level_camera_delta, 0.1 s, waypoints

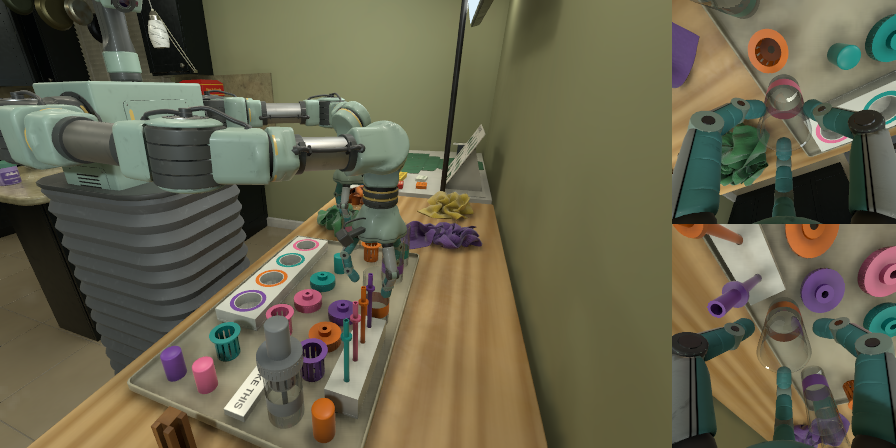R 71 325 503, 0 100 0, -26 0 97, 66, tips 0 -42 146, 35 21 147, -35 21 147. L 36 303 786, 0 100 0, -36 0 -93, 45, tips 0 30 146, 25 -15 146, -28 -16 146. Base. Camera 431, -1 39 92, 100 2 0

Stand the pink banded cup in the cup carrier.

R500499500500500499499t500501501i500500500m500500500 L420466500500501500486t500484494i482512492m519511492 B500500500
